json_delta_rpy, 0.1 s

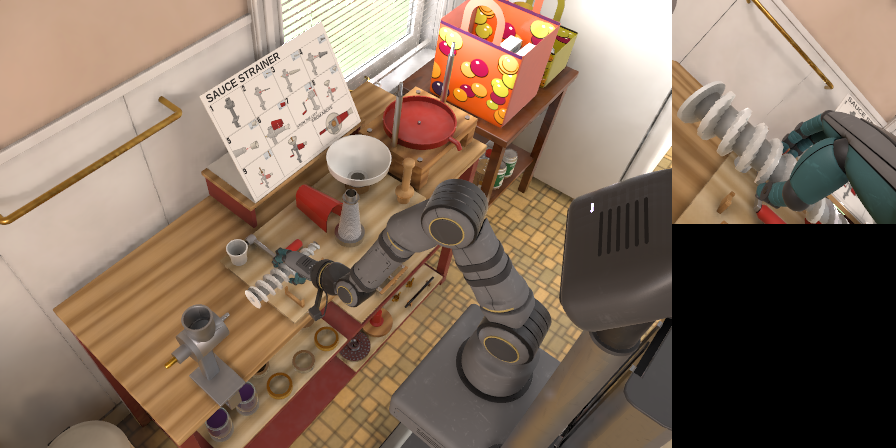R 531 116 148, 51 4 -86, 86 1 51, 35, tips 13 15 104, 17 64 105, 3 62 105. Base. Camera -33 582 1220, 42 -47 -78, -74 -67 1

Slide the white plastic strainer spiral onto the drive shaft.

{"arm": {"position": {"x": 0.0, "y": 9.0, "z": 1.8}, "rotation": {"roll": -0.1, "pitch": -0.2, "yaw": 0.1}, "grip": 0.26}}
